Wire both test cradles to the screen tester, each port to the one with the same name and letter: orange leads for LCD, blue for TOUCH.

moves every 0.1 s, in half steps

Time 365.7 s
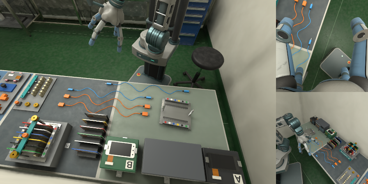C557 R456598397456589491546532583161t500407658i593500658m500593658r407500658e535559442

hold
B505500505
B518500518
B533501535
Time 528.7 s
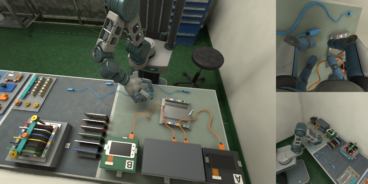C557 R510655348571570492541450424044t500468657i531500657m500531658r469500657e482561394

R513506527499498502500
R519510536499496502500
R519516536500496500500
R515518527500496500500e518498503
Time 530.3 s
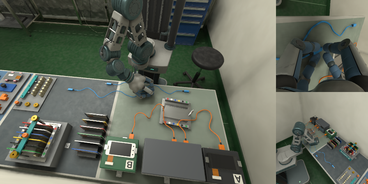C557 R515662358570571494544450425011t500482656i512500653m500511653r482500656e486560396

R500500500t500534474i459500459m500459459r548500454
R502492501i462500462m500462462r547500455
R501476498t500532476i463500463m500463463e524496511
R500462494502502501500e535494514
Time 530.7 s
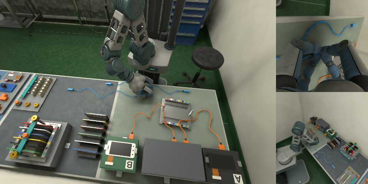C557 R515660358570571493544450425005t500484654i508500651m500508651r484500655e489560396

R501454488502512501500e542492522
R499452483500524500500e546492528
R500454477498534499500e553492527
R501460473500538500500e554494522
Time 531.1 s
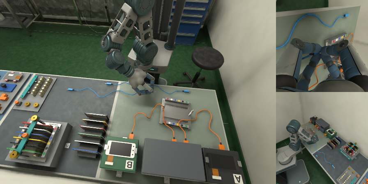C557 R515650354568572483532451419005t500484654i508500651m500508651r484500655e499558402

R501468467501538498500e552498515
R500474463500538500500e547500509
R501480461500538500500e545500509
R501486459500538500500e545500509
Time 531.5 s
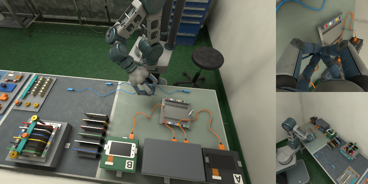C557 R515645346560572465508451413005t500484654i508500651m500508651r484500655e510557405

R500490456498538499500e543500508
R500492454498538499500e543500510
R500496456500538500500e544500513
R502498457499538502500e544500514
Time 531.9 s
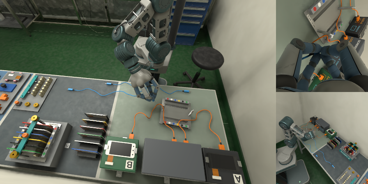C557 R515643336549572450483451414005t500484654i508500651m500508651r484500655e519558407

R502500455499538502500e543500516
R500500454500538500500
R500500454500538500500
R502500455499538502500
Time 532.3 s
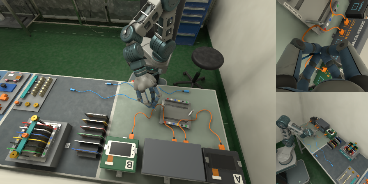C557 R514643326533572439461451422005t500484654i508500651m500508651r484500655e526558409

R502502455499540502500
R503504453499540502500
R501506452499538502500
R500508454501538502500
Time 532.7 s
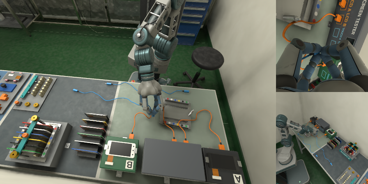C557 R514644316514572432441451436005t500484654i508500651m500508651r484500655e532558411

R500512454502540501500
R502512455500538500500
R501514459499532502500
R498514462499524502500
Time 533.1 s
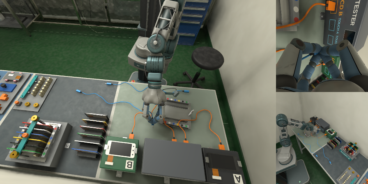C557 R514646306496572431426452454005t500484654i508500651m500508651r484500655e535559408

R497512468499514502500t500531477r547500454
R497510474499508502500
R500508485
R499502496500500500500
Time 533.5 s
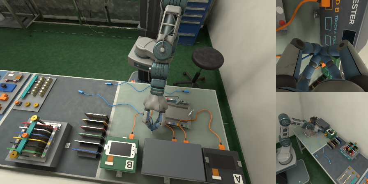C557 R514648301490572431423451459005t500484654i508500651m500508651r484500655e535560403

R500500500
hold
hold
hold
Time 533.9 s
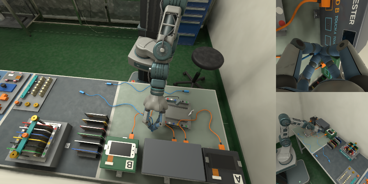C557 R514648301491572431423451459005t500484654i508500651m500508651r484500655e535560402

hold
hold
R498510493
R496520484499500502500
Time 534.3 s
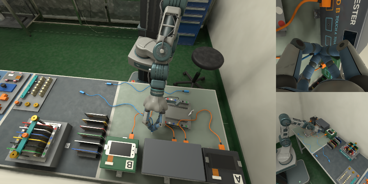C557 R513650300491572431423451459005t500484654i508500651m500508651r484500655e535560402

R496524478
R498520479499498502500
R499514483
R498508485
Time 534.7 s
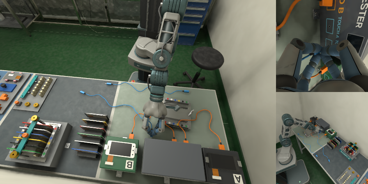C557 R513654295490572431424450458005t500484654i508500651m500508651r484500655e533562396

R498504485
R496502484
R496500484
R498498485
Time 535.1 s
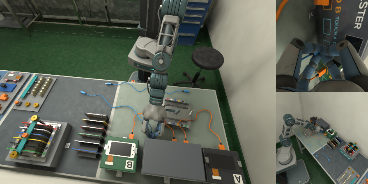C557 R512654292490572431424450458005t500484654i508500651m500508651r484500655e532564393

hold
hold
R501500498
R501500498
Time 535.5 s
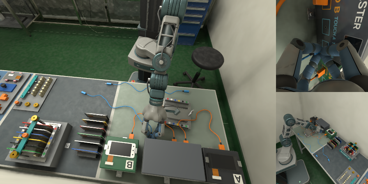C557 R512654291490572431424450458005t500484654i508500651m500508651r484500655e532564392

hold
hold
R498500491
R499502483
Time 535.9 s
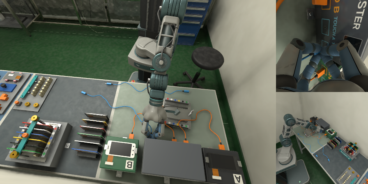C557 R512654291490572431424450458005t500484654i508500651m500508651r484500655e532564392

R498502477
R498502477
R497500474
R498504479
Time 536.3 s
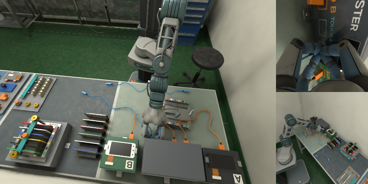C557 R512654288490573432424451458005t500484654i508500651m500508651r484500655e531565389

Rt500532476r546500455
hold
hold
R499502489
R501500498
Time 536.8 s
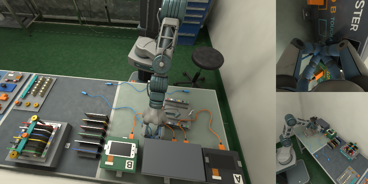C557 R512654289490573432424450458005t500484654i508500651m500508651r484500655e531565389

R501500502
R501500504
R500500500
R499500496
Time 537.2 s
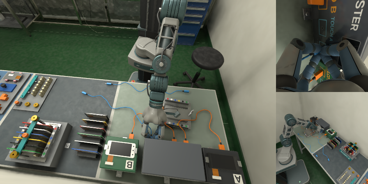C557 R512654289490572431424450458005t500484654i508500651m500508651r484500655e531565390

hold
hold
R500500500
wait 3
Rt500528481i467500470m500467470r542500464
Rt500513493i484500489m500484489r520500488
Rt500499500i501500500m500501500r499500500
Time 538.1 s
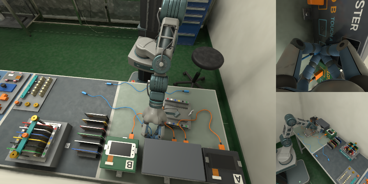C557 R512654289490572431424450458006t500483654i509500651m500508651r483500655e531565390

Rt500497500i504500500m500504500r497500500
Rt500496500i505500500m500505500r496500500
R501502498t500489501i515500503m500515503r490500501
Rt500486502i518500505m500517505r487500501
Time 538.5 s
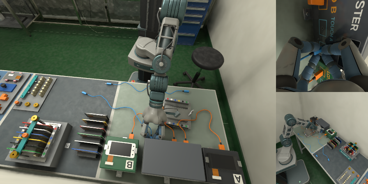C557 R512654289490572431424450458017t500478655i513500651m500513651r478500656e531565390

Rt500489502i522500506m500520506
Rt500496502i522500507m500521507r495500501
R497496495i523500508m500521507
R499494498i524500508m500522507
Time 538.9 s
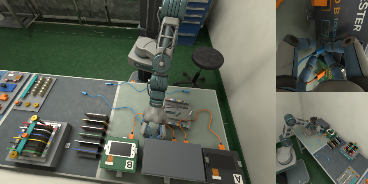C557 R513655290491572432424450458036t500468657i523500653m500522654r468500657e532564391

R500490506498504501500t500501500i524500507m500522506
R501484519498506501500i523500506m500521506
R498468530500514500500i520500505m500517504
R492456543500526500500
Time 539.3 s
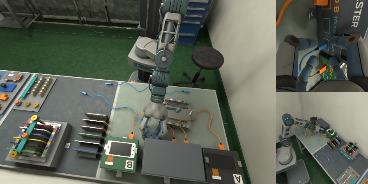C557 R512651295487572432422450462056t500468658i542500660m500543660r468500657e534562396

R473458551500534500500i502500501m500493499
R450468552500538500500i488500497m500488497
R431480547500540500500i485500497m500487497
R425488543500542500500i487500497
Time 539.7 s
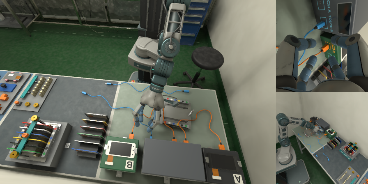C557 R503644305470572437415450484048t500468658i538500659m500535658r468500657e538560406

R423492543499542502500
R424494541499540502500
R423498543500540500500
R424498541500540500500
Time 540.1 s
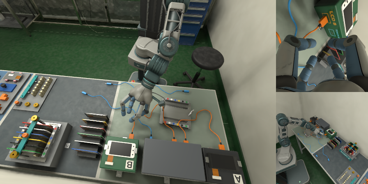C557 R486643315452571448414450510045t500468658i532500658m500532657r468500657e538560406

R422500540499540502500
R422500542499540502500
R424500541499540502500
R424500541500540500500
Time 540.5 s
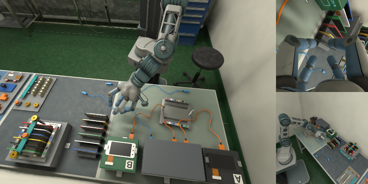C557 R469643324439571464421450535045t500468658i532500658m500532657r468500657e535560402

R424500541500540500500
R422500540499540502500
R422504540499540502500
R422506540500540500500
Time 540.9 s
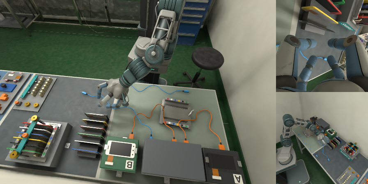C557 R452643333431570483435450557045t500468658i532500658m500532657r468500657e529562395

R423508538500540500500
R425512539501540502500e463526456
R425520539501538502500
R428526540499538502500
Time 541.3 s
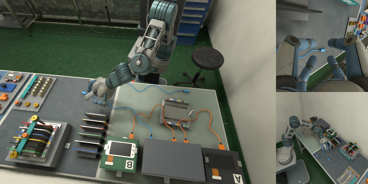C557 R436646342429570504454449573045t500468658i532500658m500532657r468500657e520567385

R436532534499534502500
R451534528499526502500
R469530520500516500500
R481526515500510500500
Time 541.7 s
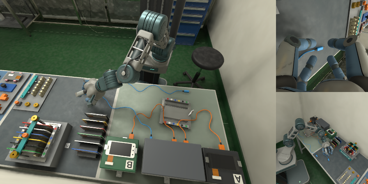C557 R425653349431570518470449581045t500468658i532500658m500532657r468500657e510573378

R492516508
hold
hold
hold
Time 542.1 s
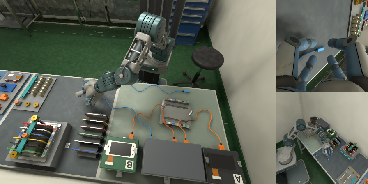C557 R424655350431570520472449582045t500468658i532500658m500532657r468500657e509573377

R490504512500504500500
R479506523500512500500
R470512533499518502500
R468516532499518502500
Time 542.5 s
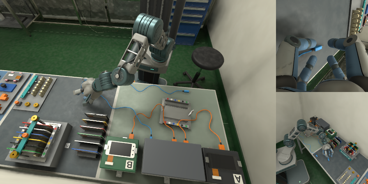C557 R420656354433570525478449584045t500468658i532500658m500532657r468500657e506575376

R475518528500512500500
R484518518500508500500
R493514509
R498510501
